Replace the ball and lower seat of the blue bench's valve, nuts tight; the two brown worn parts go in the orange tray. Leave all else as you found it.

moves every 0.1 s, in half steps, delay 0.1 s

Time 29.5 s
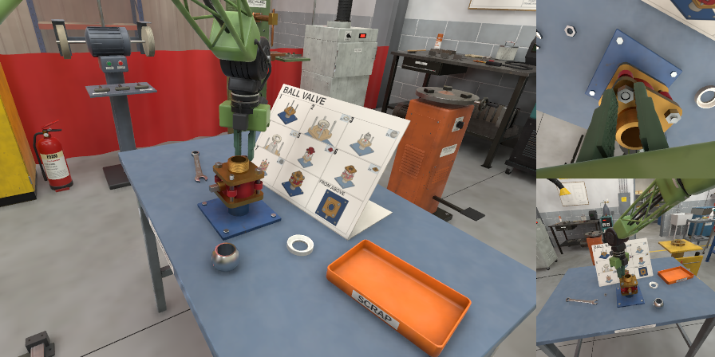C529 R488587427500600501597500477021e458471328

R508504525
R516502500
R509498467
R491498445
R480498454
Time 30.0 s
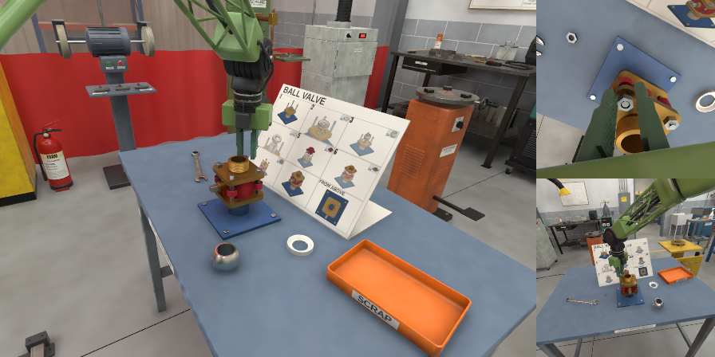C529 R488587425500600501597500477022e458470327

R483498488
R491502533
R509502555
R517504543
R518500509
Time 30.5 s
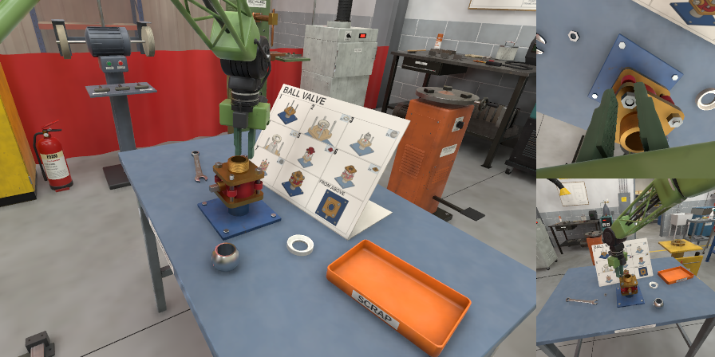C529 R488587429500600500597500477021e458472329

R507498468
R491498445
R481500456
R483500488
R493502514
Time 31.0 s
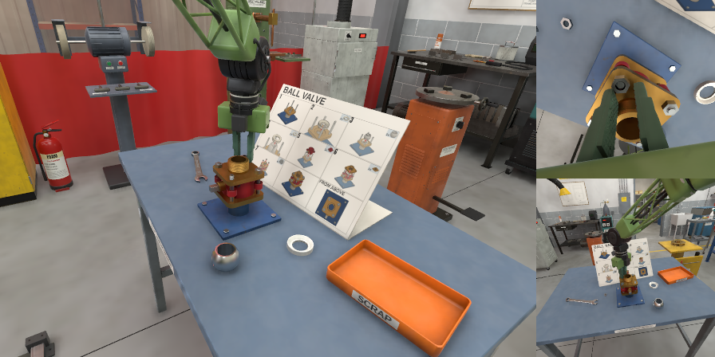C529 R486587422500600501597500477021e457468325

R509500524
R511500519
R504500507
hold
hold
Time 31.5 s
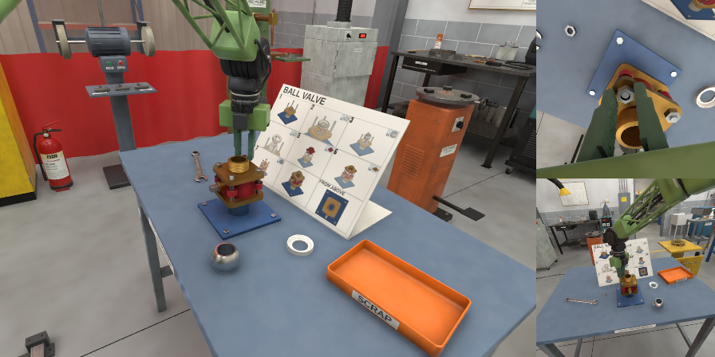C529 R488587426500600500597500478021e458470327

hold
hold
R500500500500530500500
R500500500500556500492
R500500500500542500500
R500500500500516500500
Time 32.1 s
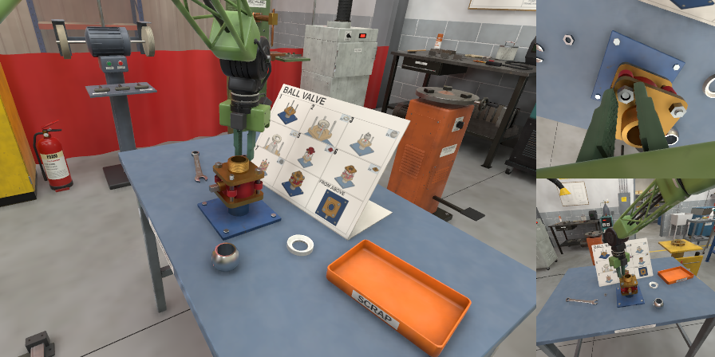C529 R488587426500600500589500455017e458470327

hold
R500500500500494500500
R500500500500466500496
R500500500500436500500
R500500500500420500500
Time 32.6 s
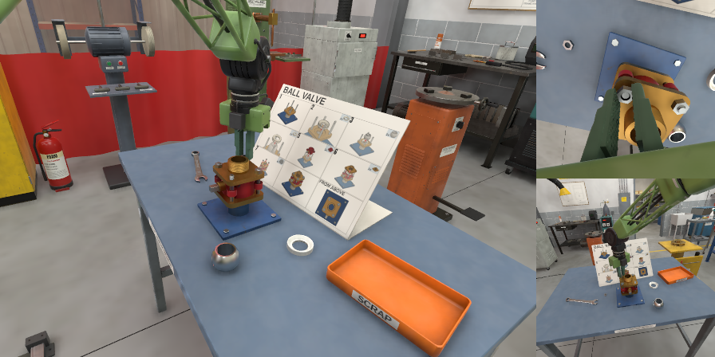C529 R488587426500600500594500467016e458470327

R500500500500418500500
R500500500500418500500
R500500500500418500500
R500500500500420500500
R500500500500420500500
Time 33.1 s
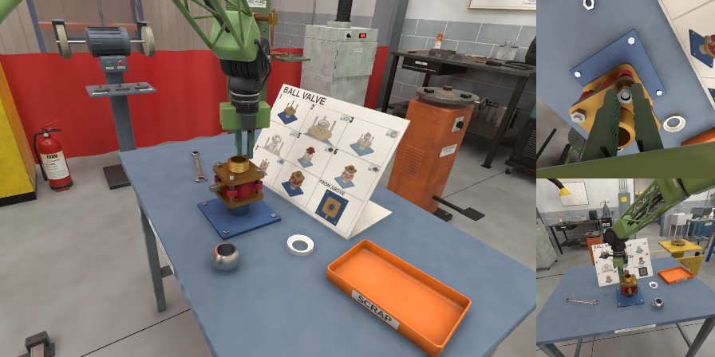C529 R488587426500600500594500535016e458470327

R500500500500418500500
R500500500500418500500
R500500500500418500500
R500500500500418500500
R500500500500418500500
